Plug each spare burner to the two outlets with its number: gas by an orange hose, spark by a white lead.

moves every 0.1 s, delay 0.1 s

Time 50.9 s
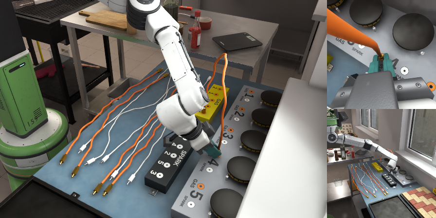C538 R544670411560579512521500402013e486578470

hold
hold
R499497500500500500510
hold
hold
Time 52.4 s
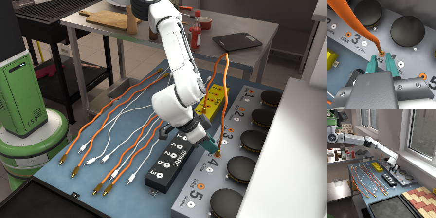C538 R540663410559580511519500402023e490571473

R476455495500515510497
R475457496500517512500e512469527
R472458497500517512500
R468461498501516512500
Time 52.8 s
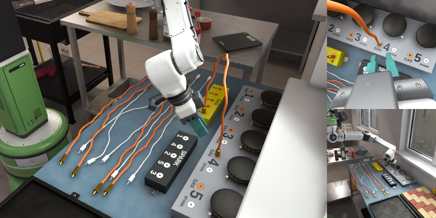C538 R530643409548587499499500400023e496558484

R463465498502516512500
R458473499503517512500
R455481503503517512500e502490511
R457490512504517512500e503494516
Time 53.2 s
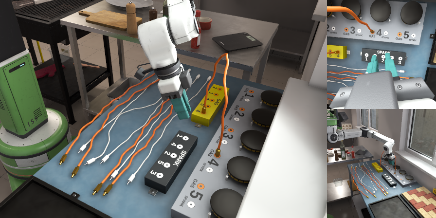C538 R515629408532594492475500403020e498550492

R464497524504517511500e503499524
R479500536505516511500e503502533
R495501545506516511500e503502541
R509499548506517510500e501501542
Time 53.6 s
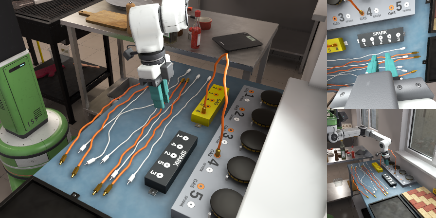C538 R500626417515598492453500412020e499548502

R515500548507517510500e499502537
R519499547507516509500e498501530
R520501546508516509500e497502527
R521501546509517508500
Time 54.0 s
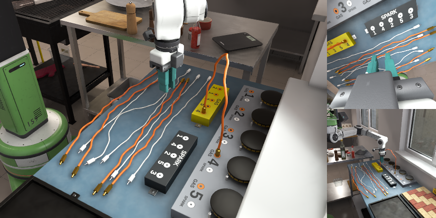C538 R504626435502600498435500424020e499549517

R522500546509517507500e497509518
R522500546509516507500e496514519
R521500545510516506500e496517515
R521501545511517505500e496513513
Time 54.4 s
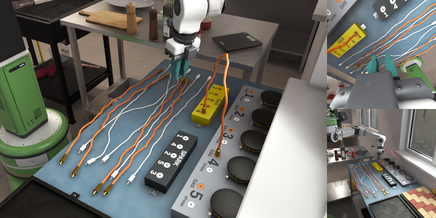C538 R514626456490599513418499443020e497552526

R521503545511517505500e497507510
R521506545511517504500e498506507
R521508545511517504500e497505509
R521511544511516503500e498505506
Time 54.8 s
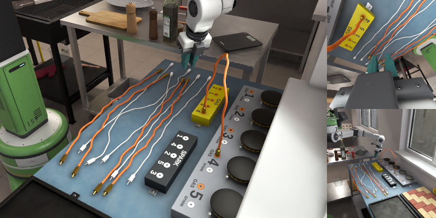C538 R523628475488595530406500465020e496556531

R521514543512516502500e498505505
R520517542512517501500
R519520542511517501500
R519523540511517500500
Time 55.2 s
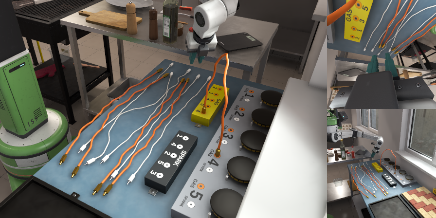C538 R531633491493589545401500485020e495558534

R518526537512517499500
R517530535512516498500
R516532533511516498500
R515535531511517498500
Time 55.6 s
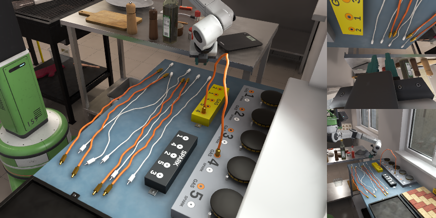C538 R539645510507579561401500511020e494561535

R514537528511517497500
R512539524510516496500
R510537520509515496500
R507531515507511497500
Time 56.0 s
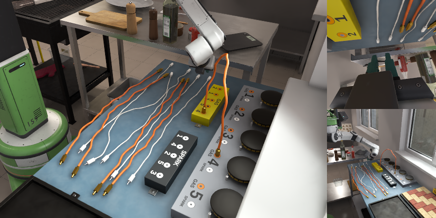C538 R545660522525568569406500534020e493569534

R505523510504507498500
R502512505502503498500
hold
hold
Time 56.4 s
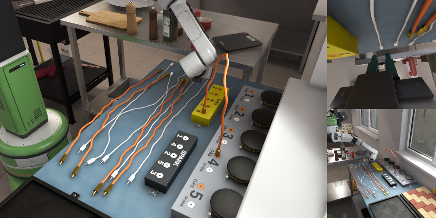C538 R548670527535562570411500545020e492575532

hold
hold
hold
R507507514500501500500
R513514527500503500500
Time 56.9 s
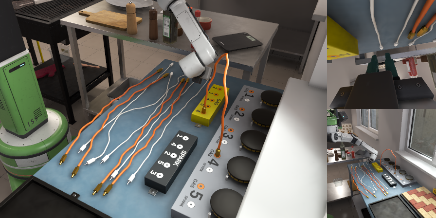C538 R548670527536561570411500545020e492575532

R515518531
R513516525
R509514516
R505511510
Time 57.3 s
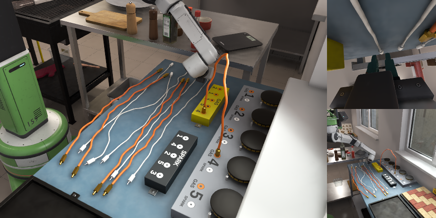C538 R554677538537561570412500547020e490579535

R502508504
R501505501
R500503500
R500501500499500500480
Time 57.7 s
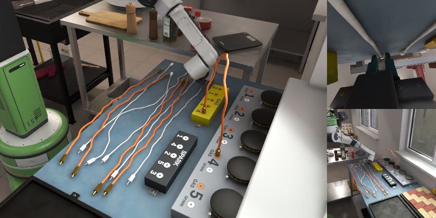C538 R555680540537561570412500547020e489582534

hold
hold
R501501500500500500500
hold
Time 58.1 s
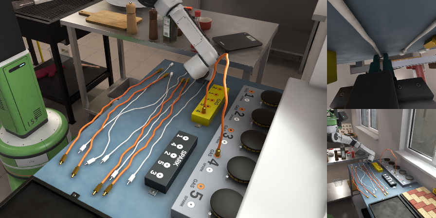C538 R555680540537562569412500547011e489582534

hold
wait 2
R500498500
R500494500
R500484499498499500500e504484507
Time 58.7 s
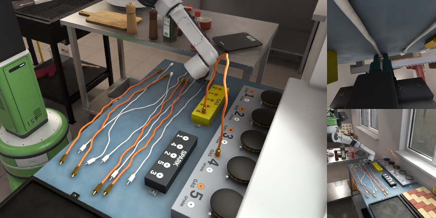C538 R555680540537562569412500547011e489582534

R499474497496498500500
R496463491492497501500
R493457482488495501500
R489457472486494501500
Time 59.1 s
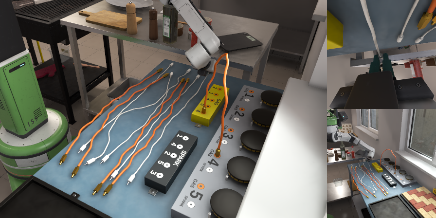C538 R554671538535566566411503545011e490573540

R485462462485493501500
R482471455484493502500e500482508
R481478450484493502500e501489502
R480485447484493501500e502498497
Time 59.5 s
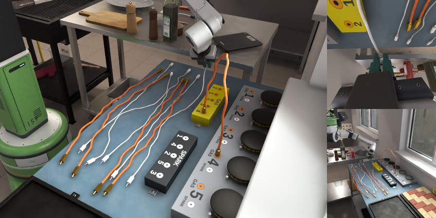C538 R547654521528581552407511534011e489562547

R479490445484493501500e502503495
R478494444484493501500e502507493
R478496443484493501500e502510491
R478499443484494501500e502513490
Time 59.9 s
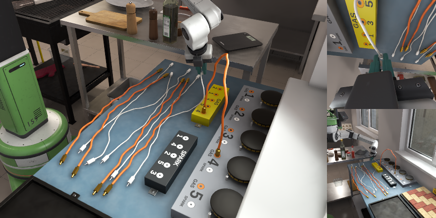C538 R539650498523591535404516521011e490562545

R479500444484494501500e501516490
R479500444484493501500e501517488
R479500444484493501500e501517487
R478500443484494501500e500518487
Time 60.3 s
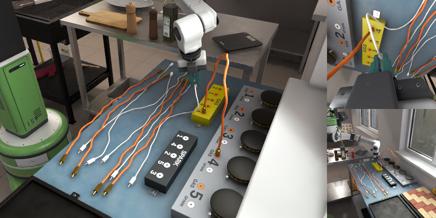C538 R530650475519597515402518508011e491568541

R478499444483493501500e499519487
R478499444483493501500e499519485
R478500444484493501500e499520483
R478500443484494501500e498521481
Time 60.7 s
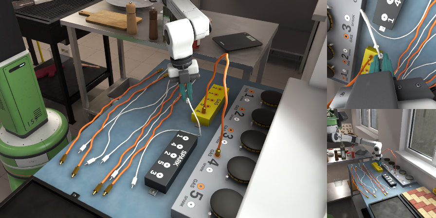C538 R521650451517598494402517494011e491576535

R478500444484494501500e497521480
R479499444484493501500e496521480
R479499444483493501500e495522478
R478501444484494500500e493523477
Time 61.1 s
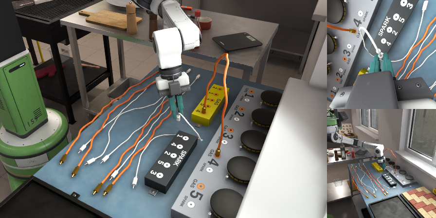C538 R513650430517595476402513482011e490585526

R479503445484494500500e492523476
R479508446484493501500e489526475
R481513449484493501500e486528476
R483522457485494500500e482530481
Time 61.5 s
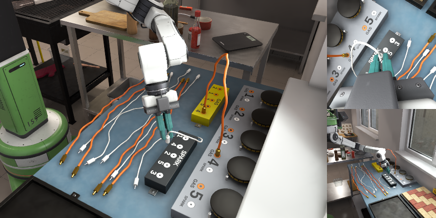C538 R504652405520587454405505469011e487594515

R487528467487495500500
R493528481492497500500
R497522492496498500500
R499513499
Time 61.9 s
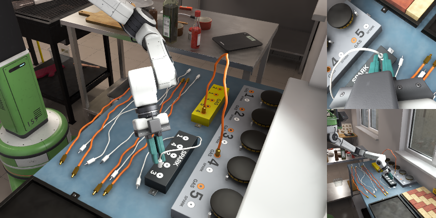C538 R499662392522579443407500463011e480605508

hold
hold
hold
hold
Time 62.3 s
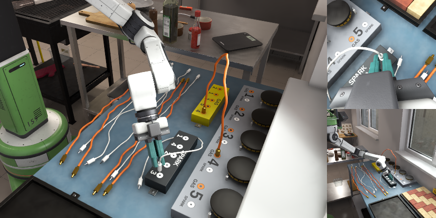C538 R499665392523579442407499463011e478607508

hold
hold
hold
hold
